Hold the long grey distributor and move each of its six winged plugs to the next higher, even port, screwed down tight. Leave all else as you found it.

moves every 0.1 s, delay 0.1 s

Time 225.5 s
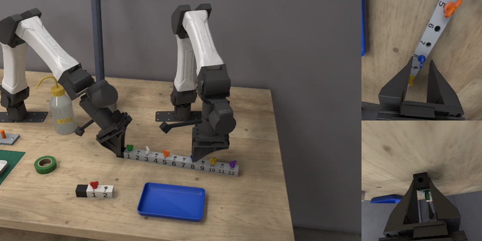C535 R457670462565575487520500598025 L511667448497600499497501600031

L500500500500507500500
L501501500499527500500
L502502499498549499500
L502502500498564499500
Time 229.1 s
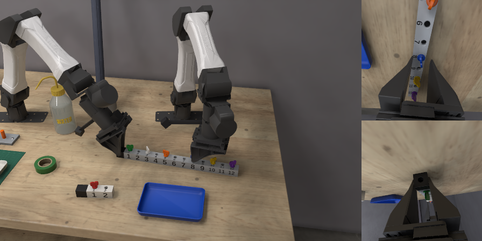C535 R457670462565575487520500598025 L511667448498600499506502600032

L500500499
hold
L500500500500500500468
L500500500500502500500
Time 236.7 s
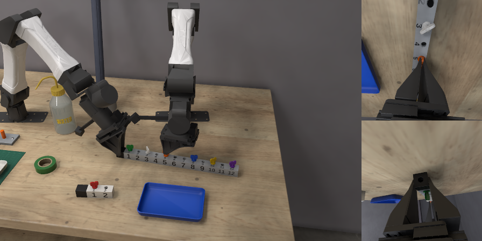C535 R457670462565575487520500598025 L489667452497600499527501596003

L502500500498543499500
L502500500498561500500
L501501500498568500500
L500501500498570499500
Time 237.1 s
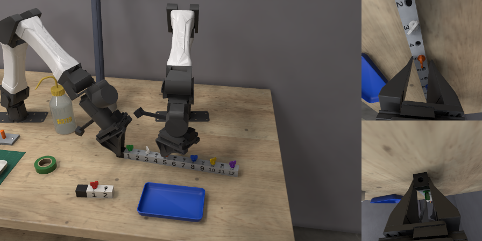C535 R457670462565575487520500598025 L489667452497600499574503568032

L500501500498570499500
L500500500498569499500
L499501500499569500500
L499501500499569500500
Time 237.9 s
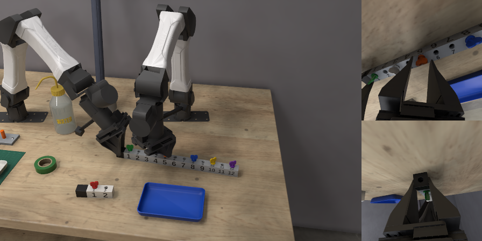C535 R457670462565575487520500598025 L489668453497600500549502413032

L501500501498567500500
L501500500498549500500
L500500500499525500500
hold
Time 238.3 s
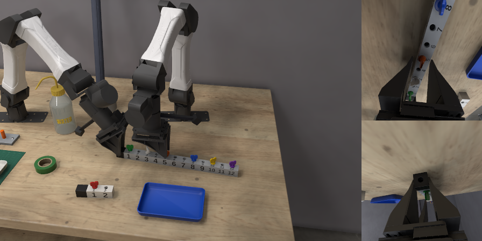C535 R457670462565575487520500598025 L489668453497600500477500403032

hold
L500500500500498500468
L500500499500493500500
L499500499500473500500
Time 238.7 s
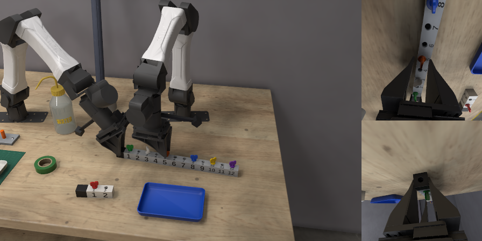C535 R457670462565575487520500598025 L489668453497600500476500403005

L498500500501451500500
L497500500502436500500
L498500499502432500500
L498500499502432501500
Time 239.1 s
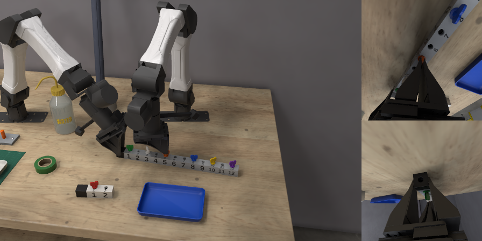C535 R457670462565575487520500598025 L489668453498600500537501407002

L499500499501431501500
L499499498501431501500
L499499498501432501500
L500499498502431500500
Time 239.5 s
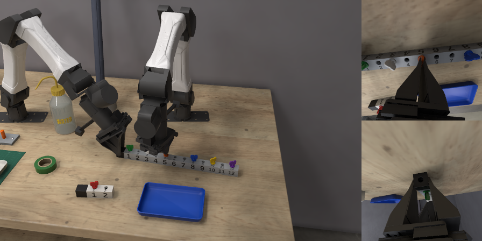C535 R457670462565575487520500598025 L489668453497600500591503459002

L500500498502432500500
L500500498501431500500
L501500498501431500500
L501500499501431501500
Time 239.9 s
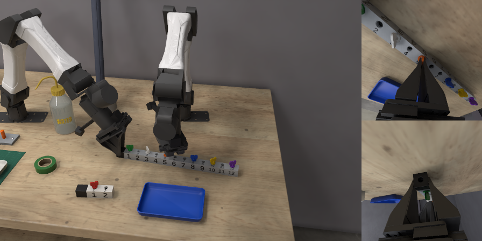C535 R457670462565575487520500598025 L489667453497600500583503555002

L500500499501436501500
L500501500501456500500
L501501500501479499500
hold
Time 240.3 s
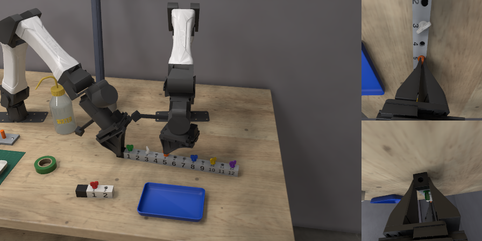C535 R457670462565575487520500598025 L489667452497600499531502595002

hold
L501501500499525500530
L502501499499550500500
L502501499498566499500
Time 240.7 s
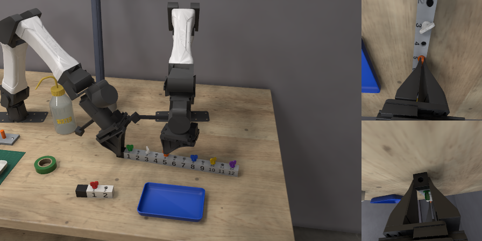C535 R457670462565575487520500598025 L489668453497600499543502590018

L500500499498568499500
L499500500498568499500
L499501500498569500500
L499501500498570500500
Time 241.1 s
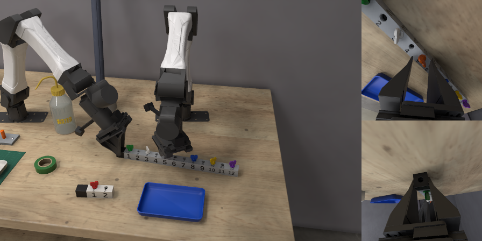C535 R457670462565575487520500598025 L489668452497600499597503524032

L499501501498570499500
L500501501498569499500
L500500501498569500500
L500500501498570500500
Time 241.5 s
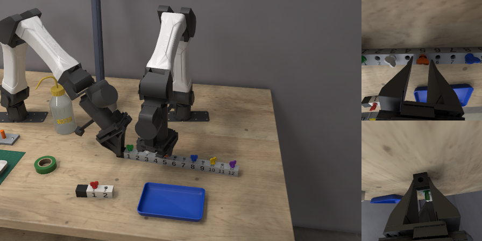C535 R457670462565575487520500598025 L489668453497600500586502449032

L500500501498570500500
L500500500498569500500
L501500500498565500500
L501500500498545500500
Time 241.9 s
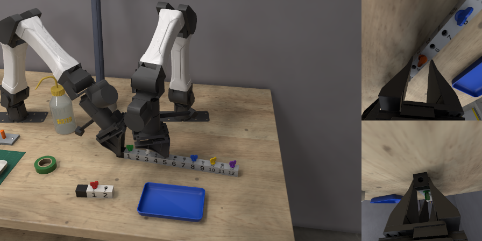C535 R457670462565575487520500598025 L489668453497600500513501401032

L500500500499521500500
hold
L500500500500501500500
hold
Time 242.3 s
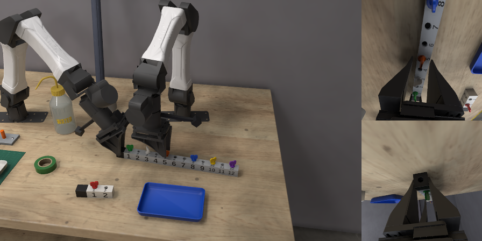C535 R457670462565575487520500598025 L489668453497600501474500403032

L500500499500500500468
L500500500500498500500
L500500500500493500500
L500500500500472500500
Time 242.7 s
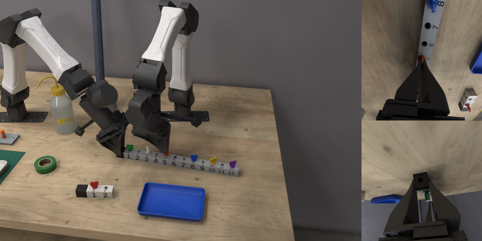C535 R457670462565575487520500598025 L489668453497600500477500403002

L499500500501451500500
L498500500502436500500
L498500499502431500500
L499500499502431500500
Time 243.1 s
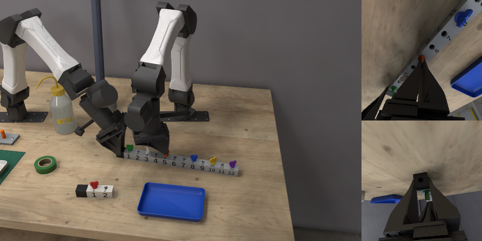C535 R457670462565575487520500598025 L489668453498600500547501412002

L500500499502431501500
L500500498502431501500
L500500498502432500500
L501500498501432500500
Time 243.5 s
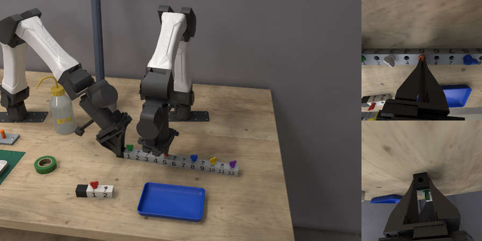C535 R457670462565575487520500598025 L489668453497600500598503481002

L501500498501432500500
L501500499501431500500
L501500499502431500500
L501500500502432500500
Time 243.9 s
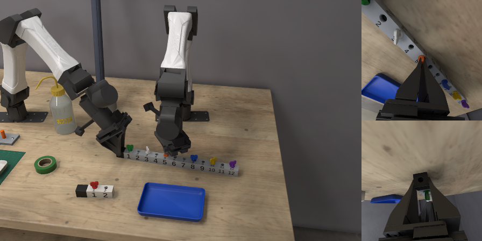C535 R457670462565575487520500598025 L489667452497600499576503564002

L500500500502436500500
L500500500501456500500
L501500500500479500500
hold
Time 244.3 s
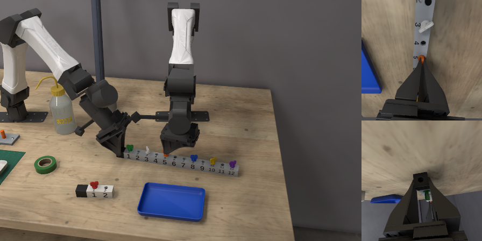C535 R457670462565575487520500598025 L489667452497600499528502596002

hold
L500500500500525499530
L501500500499550499500
L501500499498565500500
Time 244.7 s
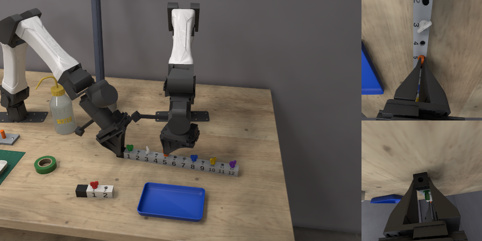C535 R457670462565575487520500598025 L489667452497600499543502590016

L501501500498568500500
L500501500498569499500
L499501501498569499500
L499501501498569499500
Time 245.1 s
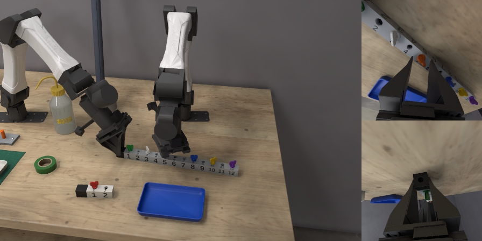C535 R457670462565575487520500598025 L489667452497600499597503524032

L499501501499569499500
L499500501499570500500
L499500500498569500500
L499500501498569500500
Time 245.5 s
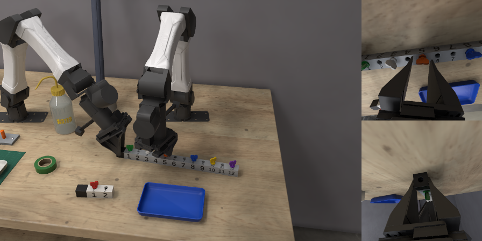C535 R457670462565575487520500598025 L489668453497600500572502430032

L500501501498569500500
L501500501498569500500
L501500501498565500500
L500500500498544500500
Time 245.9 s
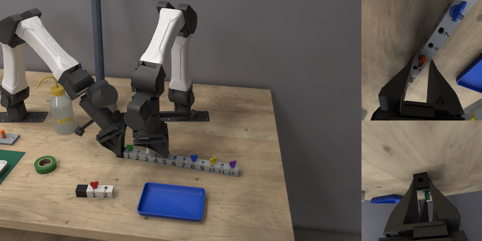C535 R457670462565575487520500598025 L489668453497600500492500400032

L500500500499521500500
hold
hold
L500500500500498500468
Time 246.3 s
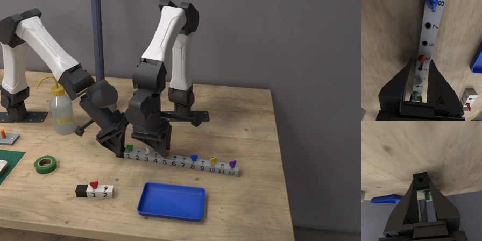C535 R457670462565575487520500598025 L489668453497600500474499403032

L500500500500493500500
L499500500501473500500
L499500500502451500500
L499500499502436500500
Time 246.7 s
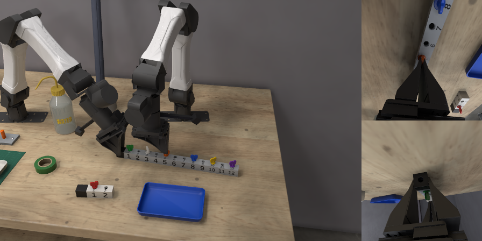C535 R457670462565575487520500598025 L489668453497600500504500400002

L499500499502431500500
L499500499502432500500
L499500498502431500500
L499500498502431501500
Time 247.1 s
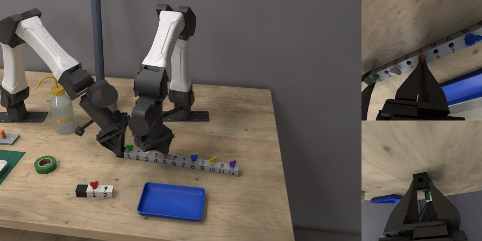C535 R457670462565575487520500598025 L489668453497600500580502440002

L500500497501431501500
L501500497501432500500
L501500498501432500500
L501500498501432500500
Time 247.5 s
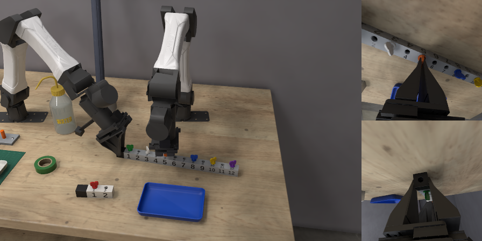C535 R457670462565575487520500598025 L489667453497600500597503525002

L501500498501431501500
L500500499502432501500
L500500499502435500500
L500501499501456500500
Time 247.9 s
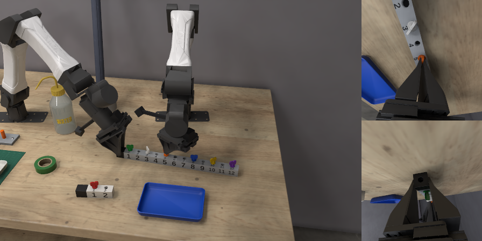C535 R457670462565575487520500598025 L489667453497600500543502590002

L500501499500479500500
hold
hold
L501501499499524500530
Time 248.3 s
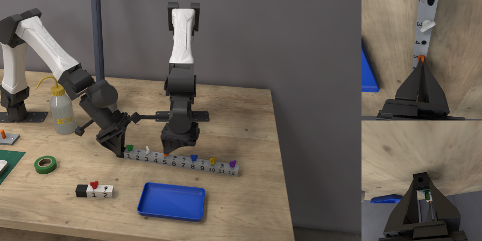C535 R457670462565575487520500598025 L489667452497600499527501596002

L501500499498549500500
L501500498497566500500
L500500499498569499500
L499501499498570499500
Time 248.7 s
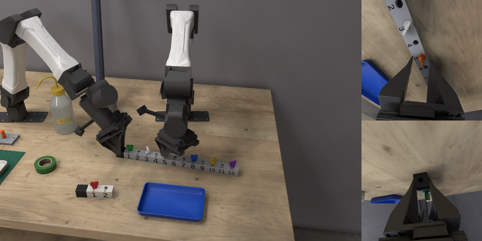C535 R457670462565575487520500598025 L489667452497600499584503555032

L498501500498569500500
L498501501498569500500
L499500501498569499500
L499500501498569499500
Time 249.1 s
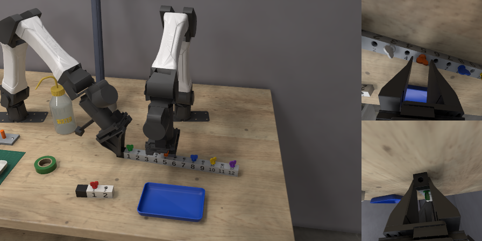C535 R457670462565575487520500598025 L489667452497600499595503469032

L499501501498569500500
L499501501499569500500
L500500501498569500500
L500500500498569500500
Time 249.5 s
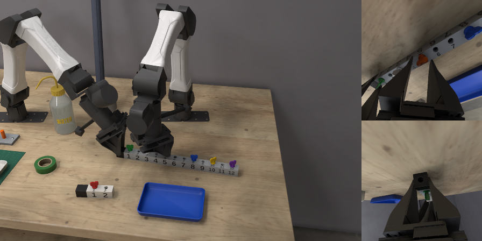C535 R457670462565575487520500598025 L489668453497600500535501406032

L501500501498565500500
L500500500499544500500
L500500500499521500500
hold
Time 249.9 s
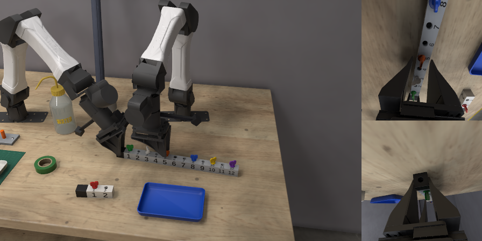C535 R457670462565575487520500598025 L489668453497600500475500403032

hold
L500500500500499500468
L500500500500493500500
L499500500501473500500
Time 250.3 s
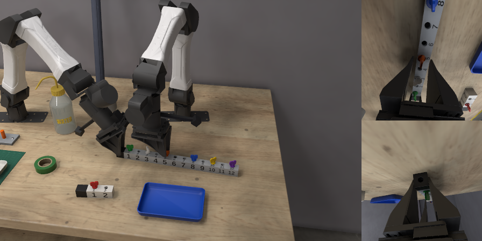C535 R457670462565575487520500598025 L489668453497600500477500403007

L499500500501451500500
L499500499502437500500
L499500499502432500500
L499500499502431500500
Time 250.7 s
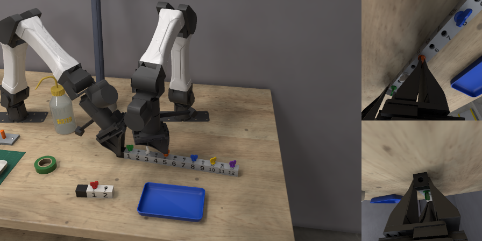C535 R457670462565575487520500598025 L489668453497600500537501407002

L499500498501431501500
L500500498501432501500
L501500498502432500500
L501500498502432500500
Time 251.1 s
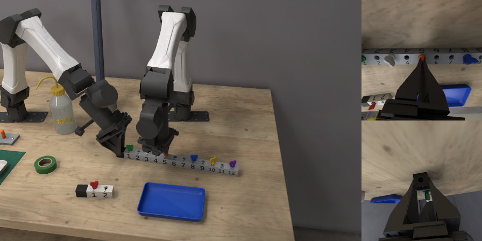C535 R457670462565575487520500598025 L489667453497600500598503480002

L501500498502431501500
L501500498501431501500
L502500499501431500500
L501500500502431500500
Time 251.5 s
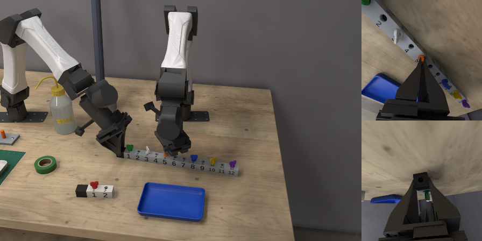C535 R457670462565575487520500598025 L489667452496600499577503564002

L500500500502436500500
L500500500501456500500
hold
hold
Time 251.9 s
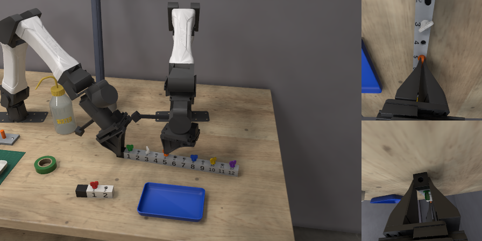C535 R457670462565575487520500598025 L489667452497600499527502596002

hold
L501501500500524499530
L501500500499549499500
L501500499498565499500
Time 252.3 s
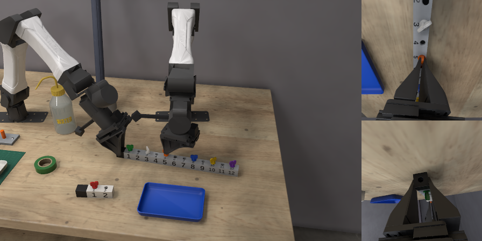C535 R457670462565575487520500598025 L489667452497600499543502590016

L500500500498569499500
L499501500498570499500
L499501500498570500500
L500501500499569499500
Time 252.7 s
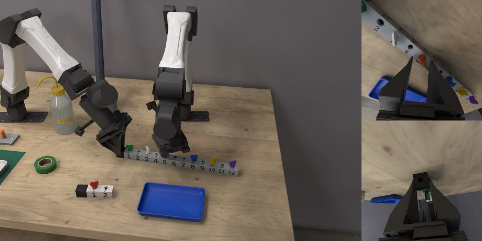C535 R457670462565575487520500598025 L489667452497600499599504513032

L499501501499569499500
L499501501498569500500
L499501501498570500500
L500501501498570500500
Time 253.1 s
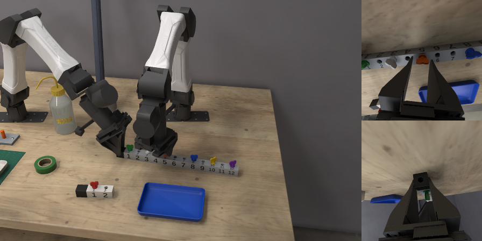C535 R457670462565575487520500598025 L489668453497600500572502431032

L500500501498570500500
L501500501498570500500
L501500501498565500500
L501500501498544500500
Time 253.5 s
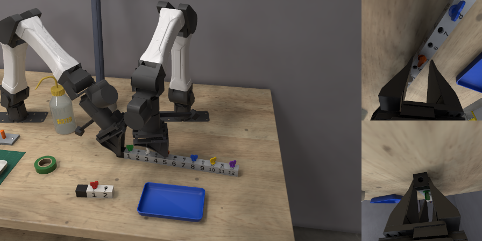C535 R457670462565575487520500598025 L489668453497600500491500400032

L500500500499520500500
hold
L500500499500501500500
hold
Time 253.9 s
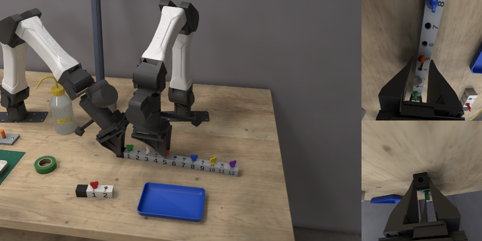C535 R457670462565575487520500598025 L489668453497600500474499403032

hold
L500500500500498500468
L501500500500493500500
L500500500501472500500
L499500500501451500500
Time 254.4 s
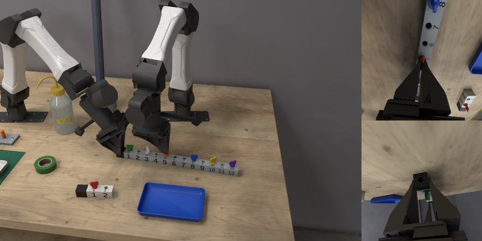C535 R457670462565575487520500598025 L489668453497600500487500401003

L498500499502437500500
L498500499502433500500
L499500498502432500500
L499500498501431500500
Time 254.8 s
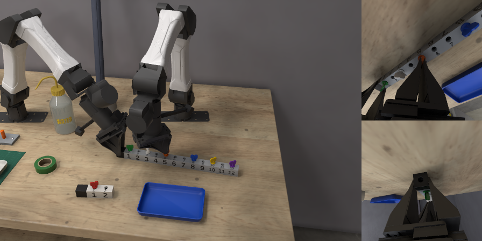C535 R457670462565575487520500598025 L489668453498600500565502424002

L499500498501431501500
L499500498501432501500
L500500498502432501500
L501500498502431500500
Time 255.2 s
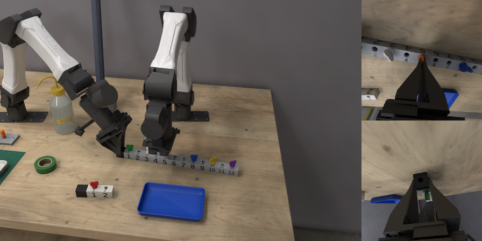C535 R457670462565575487520500598025 L489667453497600500600503503002

L501500498501431500500
L501500499501432500500
L500500499501432500500
L500500500502436500500
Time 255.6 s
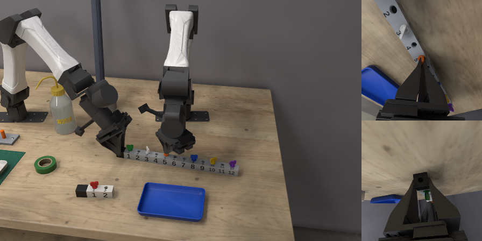C535 R457670462565575487520500598025 L489667453497600499561503579002

L501501500501456500500
L501501500501479500500
hold
hold
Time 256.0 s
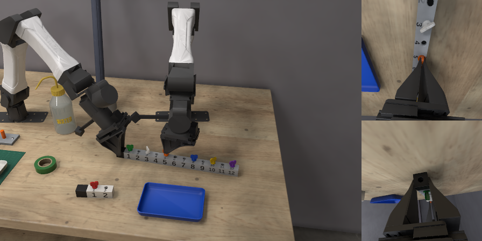C535 R457670462565575487520500598025 L489667453497600499526501596002

L501500500499525500530
L501500500498550500500
L502500499498566499500
L501501499498568499500
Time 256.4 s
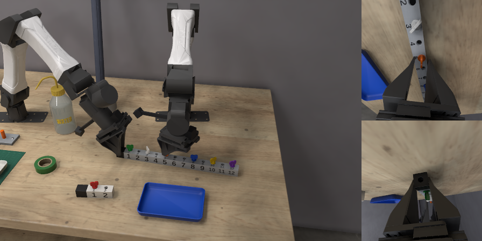C535 R457670462565575487520500598025 L489667453497600499570503572032

L500501500498569499500
L499501501498569499500
L499501500498569499500
L499501500499569500500
